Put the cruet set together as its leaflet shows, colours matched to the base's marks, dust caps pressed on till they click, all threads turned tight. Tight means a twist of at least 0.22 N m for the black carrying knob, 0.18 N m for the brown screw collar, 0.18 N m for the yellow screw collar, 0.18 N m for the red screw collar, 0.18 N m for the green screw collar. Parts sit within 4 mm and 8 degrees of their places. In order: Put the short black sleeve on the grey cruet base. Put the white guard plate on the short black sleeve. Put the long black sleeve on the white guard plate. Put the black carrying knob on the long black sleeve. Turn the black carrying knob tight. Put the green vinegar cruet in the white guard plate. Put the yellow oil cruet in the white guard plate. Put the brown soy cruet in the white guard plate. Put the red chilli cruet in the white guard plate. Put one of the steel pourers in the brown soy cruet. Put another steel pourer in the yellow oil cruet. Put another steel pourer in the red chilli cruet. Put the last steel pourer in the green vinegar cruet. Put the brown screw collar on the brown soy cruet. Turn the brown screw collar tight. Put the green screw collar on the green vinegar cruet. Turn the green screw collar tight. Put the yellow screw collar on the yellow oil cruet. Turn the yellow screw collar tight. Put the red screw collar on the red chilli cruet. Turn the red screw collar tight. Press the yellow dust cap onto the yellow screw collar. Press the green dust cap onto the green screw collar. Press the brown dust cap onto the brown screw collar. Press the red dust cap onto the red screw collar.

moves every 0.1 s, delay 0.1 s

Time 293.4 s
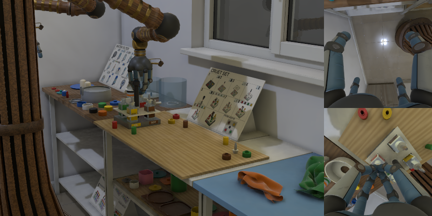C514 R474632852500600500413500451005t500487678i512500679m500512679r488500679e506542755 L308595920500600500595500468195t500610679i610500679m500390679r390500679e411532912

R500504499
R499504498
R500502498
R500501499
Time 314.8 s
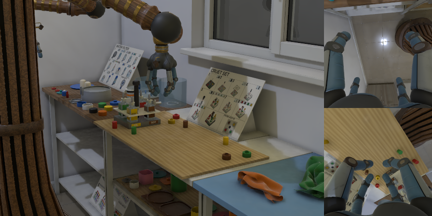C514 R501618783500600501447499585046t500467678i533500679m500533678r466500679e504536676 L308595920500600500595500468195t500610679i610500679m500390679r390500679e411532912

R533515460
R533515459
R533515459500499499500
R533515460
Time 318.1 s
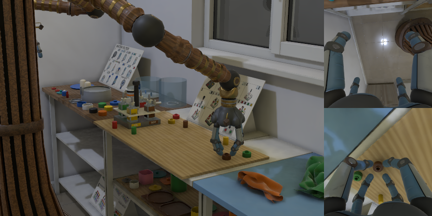C514 R566659706500600500443500582046t500467678i533500679m500533678r466500679e490537656 L308595920500600500595500468195t500610679i610500679m500390679r390500679e411532912

R499510500
R499504499
hold
hold
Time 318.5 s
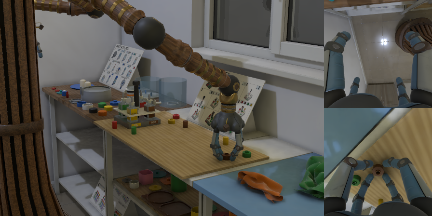C514 R566665706500600500443500582046t500467678i533500679m500533678r466500679e490539659 L309595920500600500595500468195t500610679i610500679m500390679r390500679e411532912

hold
Rt500502501i497500500m500498501r502500501
Rt500504501i495500500m500496501r504500501
Rt500505500i494500500m500496500r505500500
Rt500506500i494500500m500494500r506500500
Rt500502499i498500499m500498499r503500499
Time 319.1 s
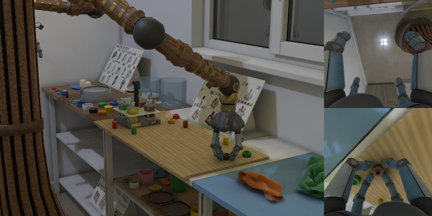C514 R566665706500600500443500582041t500470679i530500679m500531679r468500680e490539659 L308595920500600500595500468195t500610679i610500679m500390679r390500679e411532912

Rt500504498i494500497m500493497r507500497
Rt500501500i499500500m500497500r503500500
Rt500503500i496500499m500496499r504500499
Rt500506497i491500496m500492496r509500496
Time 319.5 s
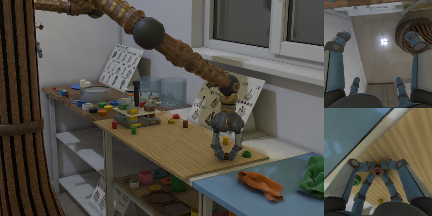C514 R566665706500600500443500582032t500474678i525500678m500526678r474500678e490540659 L308595920500600500595500468195t500610679i610500679m500390679r390500679e411532912

Rt500509495i486500493m499487493r513500493
Rt500507496i489501494m499489495r511500494
Rt500507497i488501495r511500495
R499498500m499489495
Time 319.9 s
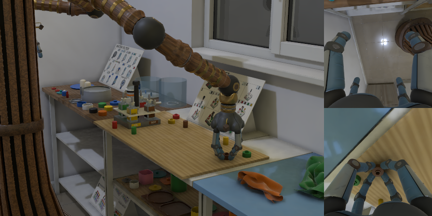C514 R566665706500600500443500582029t500476678i524499678m501525678r475500678e490540659 L308595920500600500595500468195t500610679i610500679m500390679r390500679e411532912

R499492501t500507497
R497486503i488501494
R490481512
R483479524
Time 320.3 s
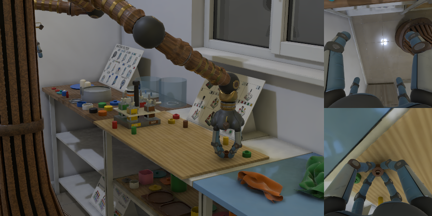C514 R566663707500600500443500582030t500476678i524500678m500525678r475500678e490538657 L309595920500600500595500468195t500610679i610500679m500390679r390500679e411532912

R478480534e504491499
R474481540
R472482542500499500500
R471484542
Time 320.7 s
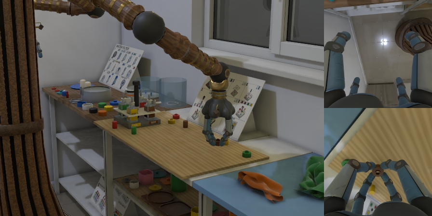C514 R557653721501600500443500582030t500476678i524500678m500525678r475500678e491534655 L308595920500600500595500468195t500610679i610500679m500390679r390500679e411532912

R472485542e510500511
R472485543500499501500e512500514
R472485542e511502516
R472486543e511504518
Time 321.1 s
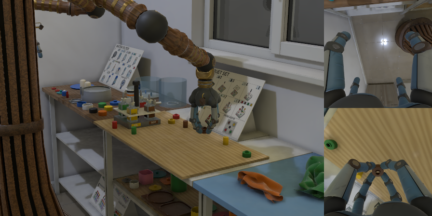C514 R546647737501600500442501582030t500476678i524500678m500525678r475500678e494534658 L308595920500600500595500468195t500610679i610500679m500390679r390500679e411532912

R472486542e512504519
R471485542
R472485542500499500500
R472485542
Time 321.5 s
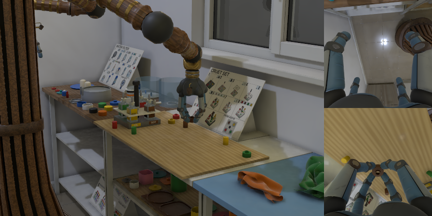C514 R534641756500600500442500581030t500476678i524500678m500525678r475500678e498536666 L308595920500600500595500468195t500610679i610500679m500390679r390500679e411532912

R471485542
R471486542
R472486542501499501500e513505533
R472485542
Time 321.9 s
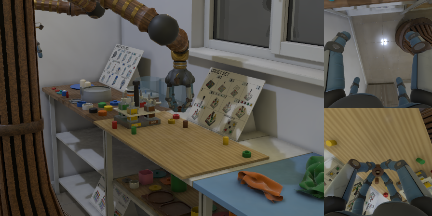C514 R520634778501600499441501581030t500476678i524500678m500525678r475500678e503539678 L308595920500600500595500468195t500610679i610500679m500390679r390500679e411532912

R472485541500499500500
R472486541
R472486542
R472485542
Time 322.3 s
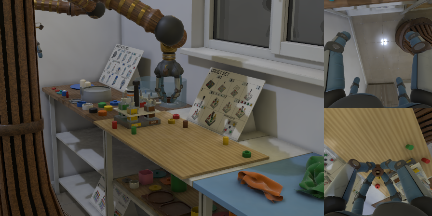C514 R508627796500600499440501580030t500476678i524500678m500525678r475500678e508541694 L308595920500600500595500468195t500610679i610500679m500390679r390500679e411532912

R471486542501499500500e507502544
R471487541e506500546
R472488541
R473491540
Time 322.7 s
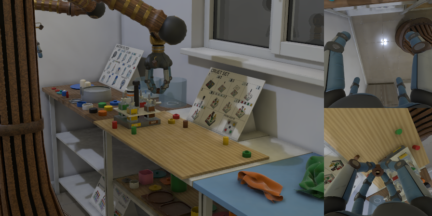C514 R497622813500600500440500580030t500476678i524500678m500525678r475500678e511542713 L308595920500600500595500468195t500610679i610500679m500390679r390500679e411532912

R478497531
R485504521501499500500
R493512510
R498516502
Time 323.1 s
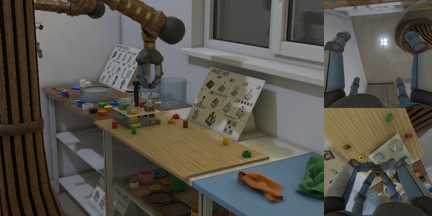C514 R486620830500600499439501579030t500476678i524500678m500525678r475500678e510544729 L308595920500600500595500468195t500610679i610500679m500390679r390500679e411532912

R500513498
R500506498
R499501498500500500500
R499500499
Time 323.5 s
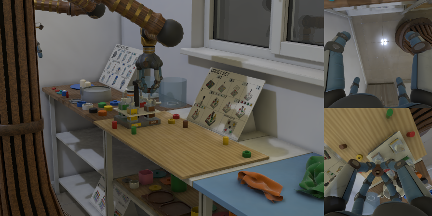C514 R486625831500600500439500579030t500476678i524500678m500525678r475500678e509547730 L308595920500600500595500468195t500610679i610500679m500390679r390500679e411532912

hold
hold
hold
hold
R500499497
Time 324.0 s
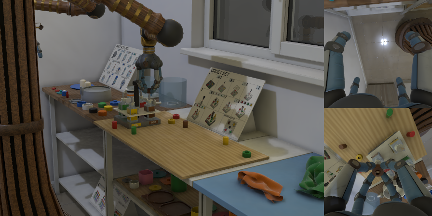C514 R486626831500600500439500579030t500476678i524500678m500525678r475500678e509547730 L308595920500600500595500468195t500610679i610500679m500390679r390500679e411532912

hold
hold
R499500498
hold
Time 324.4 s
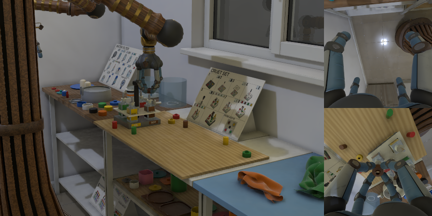C514 R486626831500600500439500579030t500476678i524500678m500525678r475500678e509547730 L308595920500600500595500468195t500610679i610500679m500390679r390500679e411532912

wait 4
R500500499
R500503499i488500494m501489495r511499495
R500504499
R499504499
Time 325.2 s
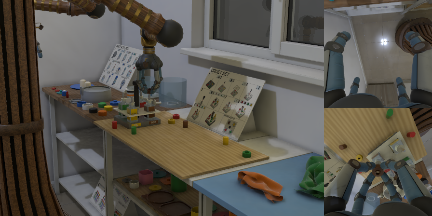C514 R486627831500600500439500579030t500476678i524500678m500525678r475500678e509547730 L308595920500600500595500468195t500610679i610500679m500390679r390500679e411532912

R500504499
R500505499
R500504498e500499502
R499504498e500499502
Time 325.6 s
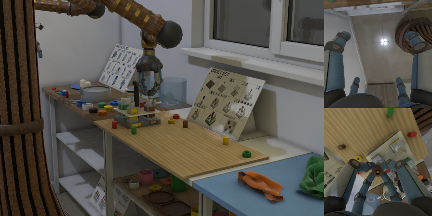C514 R486629831500600500439500579029t500476678i524499678m501525678r475500678e508548730 L308595920500600500595500468195t500610679i610500679m500390679r390500679e411532912

R500504499e499500502
R499505499
R499504498
R499504498
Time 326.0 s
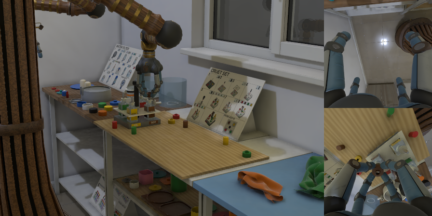C514 R486631831500600500439500579029t500476678i524499678m501525678r475500678e508548730 L308595920500600500595500468195t500610679i610500679m500390679r390500679e411532912

R500504499
R500505499
R500505498
R500504498
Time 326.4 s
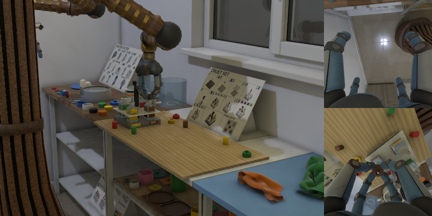C514 R486633831500600500439500579029t500476678i524499678m501525678r475500678e507549730 L308595920500600500595500468195t500610679i610500679m500390679r390500679e411532912

R500504499
R499504499
R499504499m499489495
R499505498
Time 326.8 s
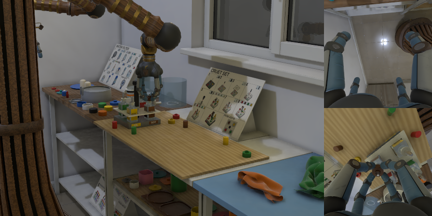C514 R486635831500600500439500579029t500476678i523499678m501525678r475500678e506550730 L308595920500600500595500468195t500610679i610500679m500390679r390500679e411532912

R499499499
hold
R500500499
hold
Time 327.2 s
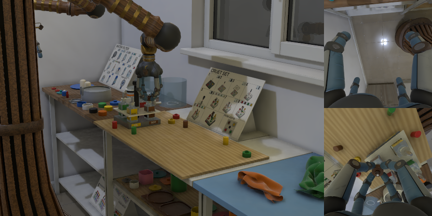C514 R486635831500600500439500579029t500476678i523500678m500525678r474500678e506550730 L308595920500600500595500468195t500610679i610500679m500390679r390500679e411532912

hold
hold
Rt500506497i492500496m500492496r508500496
Rt500502499i498500499m500498499r502500499
Rt500499500i501500500m500501500r499500500
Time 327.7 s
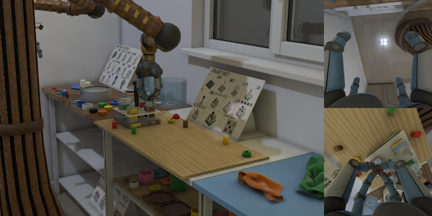C514 R486635831500600500439500579030t500476678i523500678m500525678r474500678e506550730 L308595920500600500595500468195t500610679i610500679m500390679r390500679e411532912

Rt500498500i501500500m500501500r499500500
Rt500498500i502500500m500502500r498500500
Rt500498500i502500500m500502500r498500500
Rt500496500i504500500m500504500r496500500
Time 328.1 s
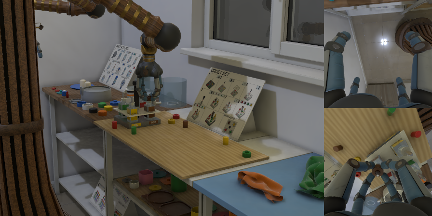C514 R486635831500600500439500579034t500473678i525500678m500527678r472500679e506550730 L308595920500600500595500468195t500610679i610500679m500390679r390500679e411532912

Ri504500500m500503500r497500500
Rt500497500i504500500m500503500
hold
Ri502500500
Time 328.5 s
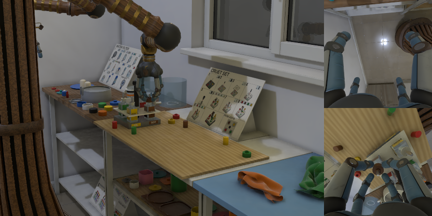C514 R486636831500600500439500579041t500469678i530500678m500530678r469500679e506550730 L308595920500600500595500468195t500610679i610500679m500390679r390500679e411532912

Ri502500501m500501501
R499498498500499500500t500499501r499500500
R500496498500495500500
R500493499500491500500
R500491499500489500500
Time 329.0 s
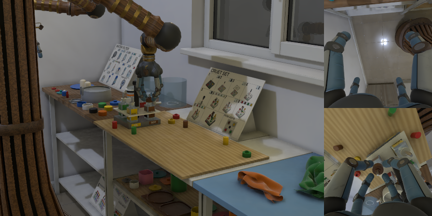C514 R486635831500600500436500577044t500468679i532500679m500532679r468500679e507549730 L308595920500600500595500468195t500610679i610500679m500390679r390500679e411532912

R500492499500490500500
hold
R499498498
R499499498
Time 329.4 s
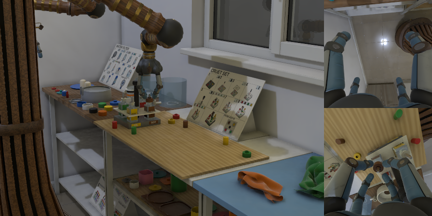C514 R486632831500600500427500568044t500468679i532500679m500532679r468500679e509546731 L308595920500600500595500468195t500610679i610500679m500390679r390500679e411532912

hold
Rt500504500i497500500m500496500r503500500
Rt500506500i495500500m500494500r509500500
Rt500506500i495500500r510500500
Rt500506500i495500500m500494500r505500500
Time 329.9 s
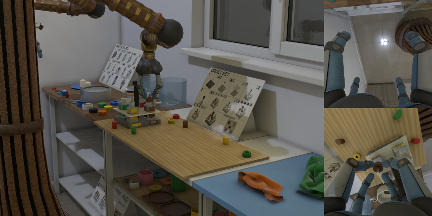C514 R486632831500600500427500568038t500471679i530500679m500529679r471500679e509546731 L308595920500600500595500468195t500610679i610500679m500390679r390500679e411532912

Rt500505500i495500500m500495500r504500500
Rt500502499i499500499m500498499
Rt500504498i494500497m500494497r507500497
Rt500501500i497500500m500498500r501500500
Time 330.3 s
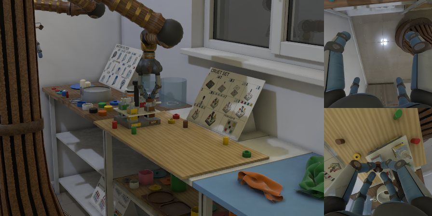C514 R486632831500600500427500568026t500478679i525500679m500523679r477500679e509546731 L308595920500600500595500468195t500610679i610500679m500390679r390500679e411532912

hold
Rm500501501
R500500499
R500504499
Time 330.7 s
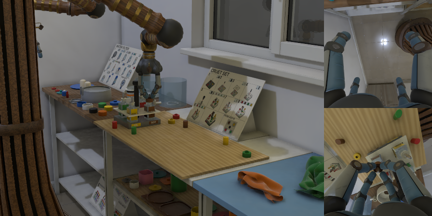C514 R486632831500600500427500568023t500478679i522500679m500521679r479500679e509546731 L308595920500600500595500468195t500610679i610500679m500390679r390500679e411532912

R499506499501504500500
R499504498501522500500
R500504498500538500500e486521496
R500503498500539500500i501502501e486521498
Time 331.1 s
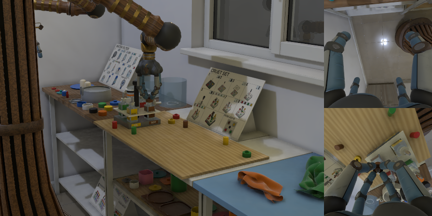C514 R486633831500600500444500583023t500478679i521499678m500521678r478500679e507550729 L308595920500600500595500468195t500610679i610500679m500390679r390500679e411532912

R500502498500532500500m500501501
R499499499500518500500
R499496499500501499500m500501501
R499496499500479499500t500500499
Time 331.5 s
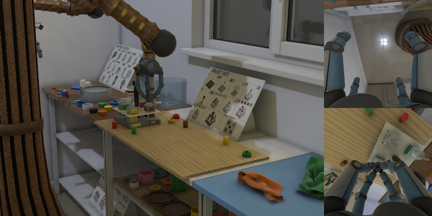C514 R486633831500600500478500597024t500478679i522500679m500522679r478500679e502557728 L308595920500600500595500468195t500610679i610500679m500390679r390500679e411532912

R500497498500462500500
R500499498500461500500e516475507
R500500498500469500500i500499500
R500503499500483500500t500500501
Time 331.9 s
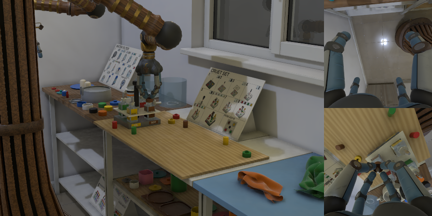C514 R486632831501600500438500578024t500479678i522501679m500522679r478500679e507549730 L308595920500600500595500468195t500610679i610500679m500390679r390500679e411532912

R499506499500500501500
R499504498500522501500
R499503498500539500500i500501500
R500503498500540499500
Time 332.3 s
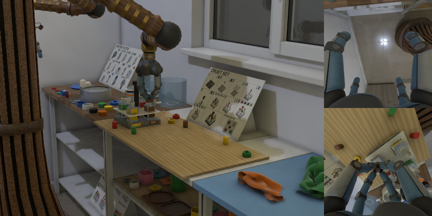C514 R486633831500600500443500582024t500479679i522499679m500522679r478500679e507549730 L308595920500600500595500468195t500610679i610500679m500390679r390500679e411532912

R500502498500532499500i500502500
R499499498500519500500e494508499
R499496499500502500500
R500496499500479500500m500500499
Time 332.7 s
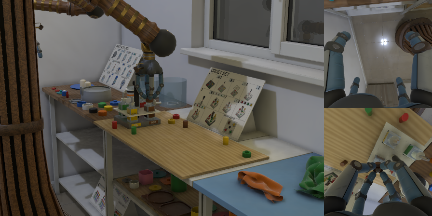C514 R486633831500600500478500597024t500478679i522500679m500522679r478500679e502556728 L308595920500600500595500468195t500610679i610500679m500390679r390500679e411532912

R500497499500462500500
R500498498500461500500i500499500
R499500498501469500500m500500501e511482505
R499504498501483500500m500500501
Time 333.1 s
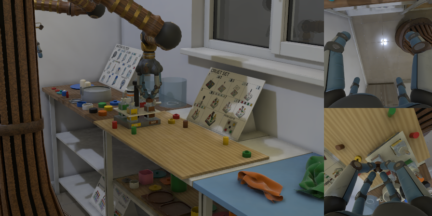C514 R486632831500600500433500574024t500478679i522500679m500522678r478500679e507549730 L308595920500600500595500468195t500610679i610500679m500390679r390500679e411532912

R500506498500500500500
R500504499500522500500
R500503499500539500500
R500503498500541500500i500501500
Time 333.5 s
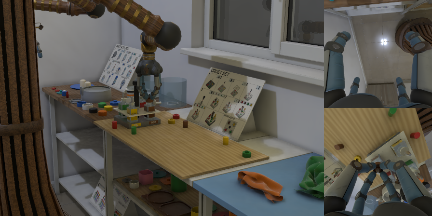C514 R486633831500600500443500582024t500478679i522499679m501522679r478500679e507549730 L308595920500600500595500468195t500610679i610500679m500390679r390500679e411532912

R500502498500533500500t500500499e488517498
R500499498500518500500
R499496498500501500500
R499496499500479500500i500501500
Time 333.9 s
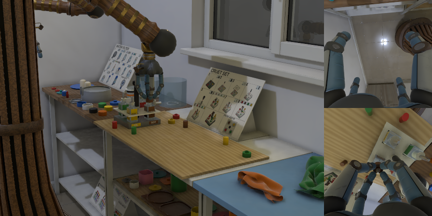C514 R486633831500600500477500597024t500479678i522500679m500522679r478500679e502556728 L308595920500600500595500468195t500610679i610500679m500390679r390500679e411532912

R500497499500463500500
R500498499500462500500
R499500498500469500500t500500501e512481506
R500503498500483500500
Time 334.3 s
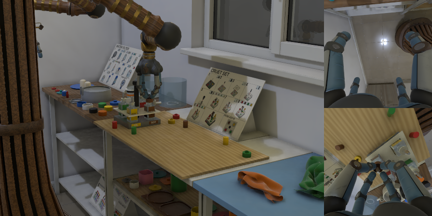C514 R486632831500600500434500575024t500479678i522500679m500522679r478500679e507549730 L308595920500600500595500468195t500610679i610500679m500390679r390500679e411532912

R500506499501500500500
R499505499501522500500
R500503498500538500500
R500503498500540500500
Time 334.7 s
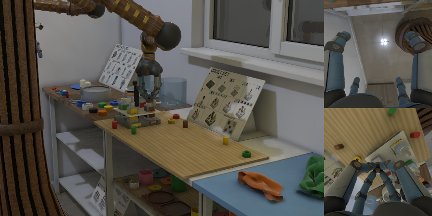C514 R486633831500600500437500578023t500478679i522499678m500521678r478500679e507549730 L308595920500600500595500468195t500610679i610500679m500390679r390500679e411532912

R500502498500533500500e488517498
R499499498500518500500i500501501m499501501
R499496498500502500500t500500499
R500496499500479499500m499501500r500501499
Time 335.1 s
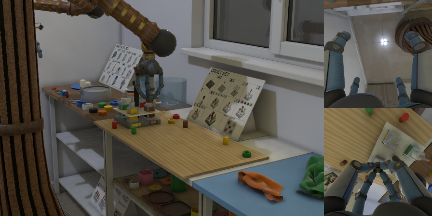C514 R486633831500600500477500597024t500478679i522500679m500522679r478500679e502556728 L308595920500600500595500468195t500610679i610500679m500390679r390500679e411532912

R500497499500462499500
R499498499500461500500r500500499
R499500499500469501500m501500500r500500501
R500504498500483500500
